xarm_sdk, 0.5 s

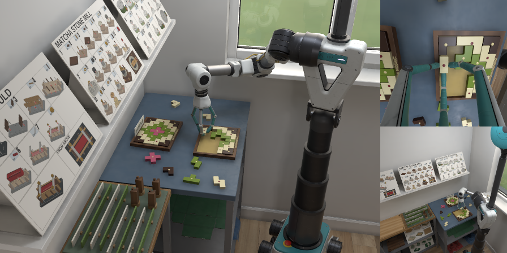R 80 -531 921, -1 7 -100, 23 97 6, 24, tips 0 -18 199, 17 10 199, -15 9 199. Base. Camera 1787 285 2198, -74 -39 -55, -46 89 0
arm.set_servo_cartesian([80.4, -531.5, 921.1, 176.4, -1.2, 167.0])
arm.set_gripper_position(116)
arm.move_thumb(0.0, -18.0, 199.3)
arm.move_index(16.9, 9.7, 199.0)
arm.move_middle(-15.0, 9.0, 199.3)
base.move(0.0, 0.0, 0.0)

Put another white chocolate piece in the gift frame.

arm.set_servo_cartesian([82.1, -532.0, 917.8, 177.1, -1.3, 167.5])
arm.set_gripper_position(45)
arm.move_thumb(0.0, -15.0, 198.7)
arm.move_index(12.8, 5.9, 197.8)
arm.move_middle(-12.6, 7.5, 199.0)
base.move(-0.1, -0.2, 0.0)
